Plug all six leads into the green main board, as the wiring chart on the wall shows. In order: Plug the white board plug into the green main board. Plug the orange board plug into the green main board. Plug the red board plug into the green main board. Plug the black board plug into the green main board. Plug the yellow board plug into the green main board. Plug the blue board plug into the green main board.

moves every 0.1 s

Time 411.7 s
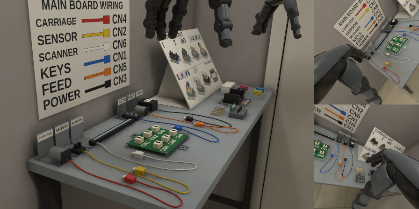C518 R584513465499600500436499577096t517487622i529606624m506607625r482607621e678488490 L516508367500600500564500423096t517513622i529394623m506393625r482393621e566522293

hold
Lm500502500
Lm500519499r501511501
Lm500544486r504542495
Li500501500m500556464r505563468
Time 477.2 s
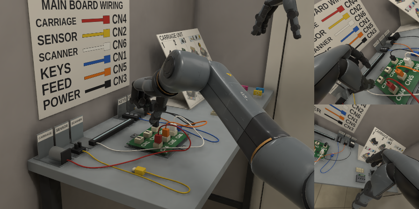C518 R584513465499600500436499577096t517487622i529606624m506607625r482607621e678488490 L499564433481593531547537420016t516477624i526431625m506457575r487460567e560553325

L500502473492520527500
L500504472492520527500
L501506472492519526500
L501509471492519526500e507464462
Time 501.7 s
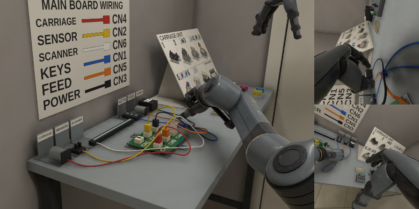C518 R584513465499600500436499577096t517487622i529606624m506607625r482607621e678488491 L528577478439565545458522412016t517477623i526431625m506456575r487460567e558558348

hold
hold
L499506499500502500500
L498513499500504500500
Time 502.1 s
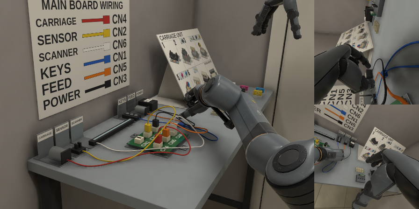C518 R584513465499600500436499577096t517487622i529606624m506607625r482607621e678488491 L528577479439564546458522412017t517477623i526431625m506456575r487460567e558557348

L498517499500504500500
L499517500500503500500
L499514499
L500509500500501500500
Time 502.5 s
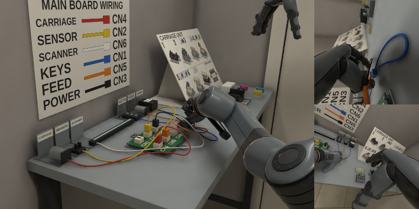C518 R584513465499600500436499577096t517487622i529606624m506607625r482607621e678488491 L527585478441564549453522414017t517477623i526431625m506456575r487460567e558557347

L501504500
hold
hold
hold
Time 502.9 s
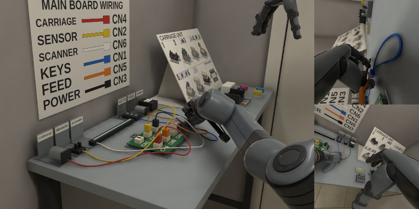C518 R584513465499600500436499577096t517487622i529606624m506607625r482607621e678488491 L527586478441564549453522415017t517477623i526431625m506456575r487460567e558557347

L500494500
L502488501
L505485503
L508487506
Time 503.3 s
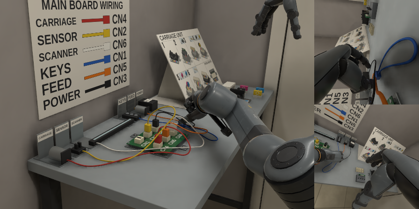C518 R584513465499600500436499577096t517487622i529606624m506607625r482607621e678488491 L528581479441564549453522415017t517477623i526431625m506456575r487460567e557556348

L511492510
L514497513
L512503511
L508507508
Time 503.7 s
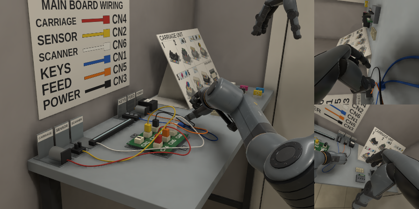C518 R584513465499600500436499577096t517487622i529606624m506607625r482607621e678488491 L533581484441564549453522414017t517477623i526431625m506456575r487460567e559558352

L504508504
L501505501
L497502497
L494500494
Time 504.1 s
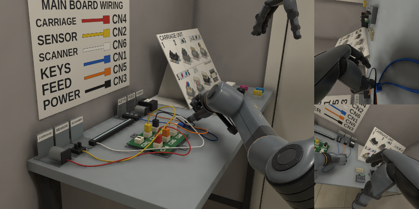C518 R584513465499600500436499577096t517487622i529606623m506607625r482607621e678488491 L534583484441564549453522415017t517477623i526431625m506456575r487460567e560559352

L490500491
L488500489
L488502489
L489503491
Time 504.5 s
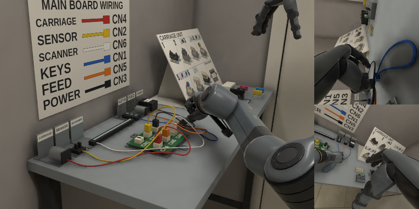C518 R584513465499600500436499577096t517487622i529606624m506607625r482607621e678488491 L528583479441564549453522415017t517477623i526431625m506456575r487460567e558557349

L491506493
L494507495
L499506498
L502503501
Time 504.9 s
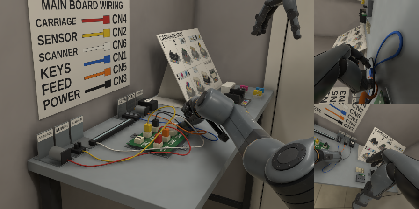C518 R584513465499600500436499577096t517487622i529606624m506607625r482607621e678488491 L526586478441564549453522415017t517477623i526431625m506456575r487460567e557557347

L503501502
hold
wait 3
L500501500t500496500i500504500
L500503500
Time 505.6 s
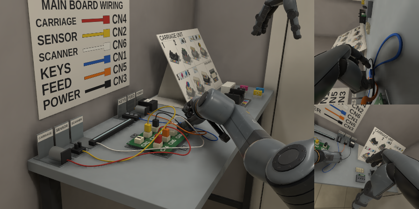C518 R584513465499600500436499577096t517487622i529606624m506607625r482607621e678488491 L527586478441564549453522415016t517476623i525431625m506456575r487460567e558557347

Li500504500
Lt500497500i500504500
L501500501t500497500i500504500
Lt500497500i500504500
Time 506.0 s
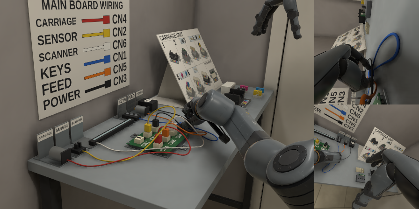C518 R584513465499600500436499577096t517487622i529606624m506607625r482607621e678488491 L527587478441564549453522415009t517472623i525437625m506456575r487460567e558558347

Lt500496500i499504500
L500500500i499504500
Lt500496500i499505500
Lt501495499i500506498
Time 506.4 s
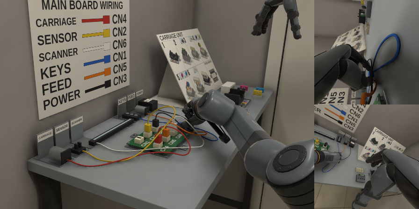C518 R584513465499600500436499577096t517487622i529606624m506607625r482607621e678488491 L527587478441564549453522415005t516470624i525440625m506456575r487460567e558558348

Lt502484496i499516494m500500497r500500497
L500499500t503474491i498525489
L500493500t504473490i498526488m500500497r500500497
L499485499500499499500m500500497r500500497
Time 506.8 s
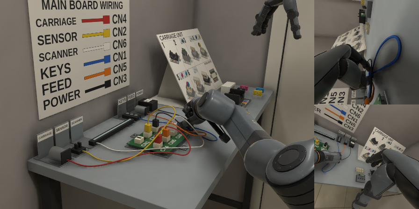C518 R584513465499600500436499577096t517487622i529606624m506607625r482607621e678488491 L527586479441564549453522415002t513468623i524442625m506456572r487460564e558557347

L497474497502494494500t506474490m500500497r500500497
L494466495503488487500m500500497r500500497
L491463491505483481500m500500497r500500497
L487463488506480477500
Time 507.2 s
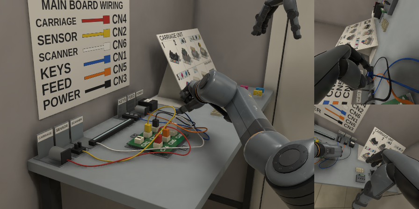C518 R584513465499600500436499577096t517487622i529606624m506607625r482607621e678488491 L525573476446572543472532410000t511466623i524443625m506456568r487460560e558557347

L484469485506479476500m500500497r500499497
L482473483506478475500
L481478481506477475500
L480482480506477475500m500499498r500499499
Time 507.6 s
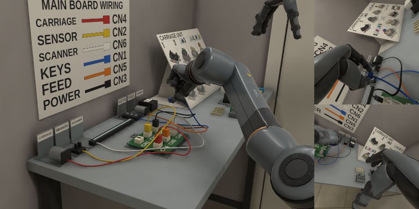C518 R584513465499600500436499577096t517487622i529606624m506607625r482607621e678488491 L518562468464586535516543411000t510466623i524443625m506456565r487459557e561561349

L479486480507477475500
L478488479507477475500
L478492478506477475500
L478494477506477475500
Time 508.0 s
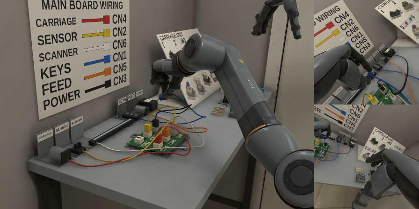C518 R584513465499600500436499577096t517487622i529606624m506607625r482607621e678488491 L509557459487593535559536428001t510466623i524443625m506455564r487458557e564563353

L477498476506478475500
L477501476506478475500
L476505475506477475500t510478492i498521490r500499499
L476509475506477475500t511476491i498523488
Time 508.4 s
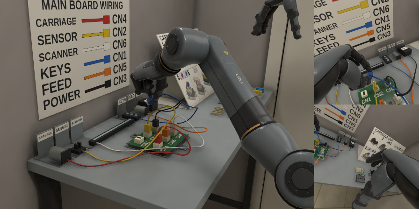C518 R584513465499600500436499577096t517487622i529606624m506607625r482607621e678488491 L501557451507591542586516451001t510466623i524443625m506455564r487458557e565564357

L477516474506478475500t510478492i498522490m500500499
L478522475506479477500t510476491i498523488
L482528480505482480500t509477492i498522490
L487531486504486484500t510476491i498523488
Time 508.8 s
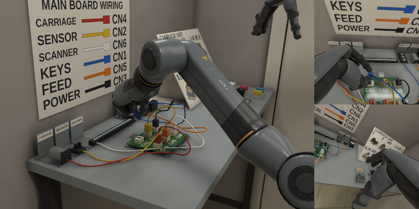C518 R584513465499600500436499577096t517487622i529606624m506607625r482607621e678488491 L491566440525579555597481484001t511467623i524443625m506455563r486457556e567565359

L493527492502492491500t510477492i498522490
L497520496t509485496i499515494
L500510498t509488497i499511496
Lt508488497
